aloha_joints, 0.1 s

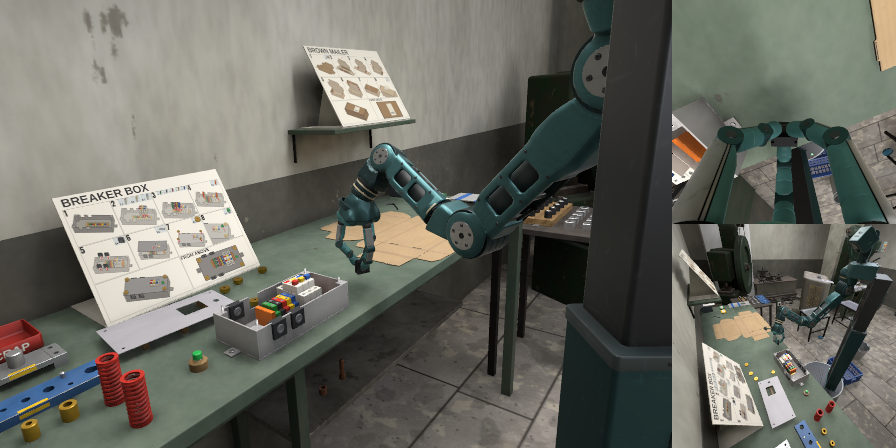R joints -39 35 88 28 -93 142, 440 364 68, 0 0 -100, -6 -100 0, 13, tips 0 -12 151, 11 6 150, -18 10 153. Torso joints 674. Base. Camera -548 334 433, 96 8 -27, 7 -100 -6
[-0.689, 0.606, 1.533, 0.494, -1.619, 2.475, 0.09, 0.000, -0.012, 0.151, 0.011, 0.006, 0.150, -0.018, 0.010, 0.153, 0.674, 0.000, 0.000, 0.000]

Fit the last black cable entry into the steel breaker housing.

[-0.728, 0.661, 1.534, 0.493, -1.667, 2.504, 0.00, 0.000, -0.005, 0.147, 0.002, 0.001, 0.145, -0.002, 0.001, 0.144, 0.674, 0.000, 0.000, 0.000]
